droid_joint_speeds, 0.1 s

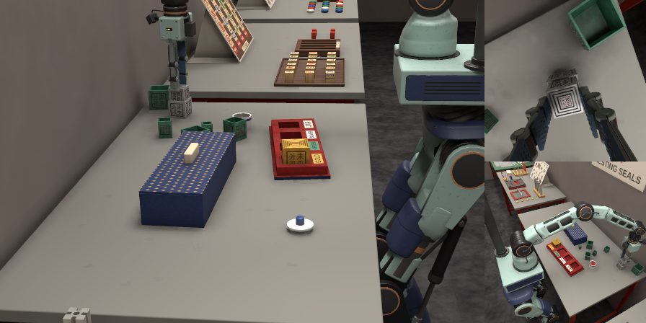R joints 5 64 -25 55 25 65 -17, 670 -178 98, 1 0 -100, -17 -98 0, 41. Torso joints 388. Base. Camera 219 1778 614, 13 -93 -35, -99 -13 -3

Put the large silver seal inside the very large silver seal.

[-0.01, 0.05, 0.02, 0.04, 0.01, -0.10, 0.00, 0.77, 0.000, 0.000, 0.000, 0.00]
